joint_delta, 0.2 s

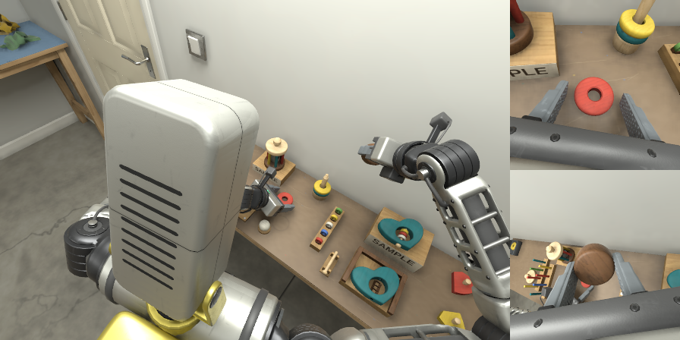R joints 109 66 -69 110 -84 79 -135, 471 -236 306, 65 34 -68, 19 -94 -29, 48. L joints 64 24 -80 116 -154 71 59, 462 -49 22, 64 -42 -64, -55 -83 -1, 72. Torso joints 362. Base. Camera -24 -142 736, 60 24 -77, 41 -91 3

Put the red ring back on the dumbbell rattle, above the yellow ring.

R500500500500500500500482 L496494498487495491498500 B500500500
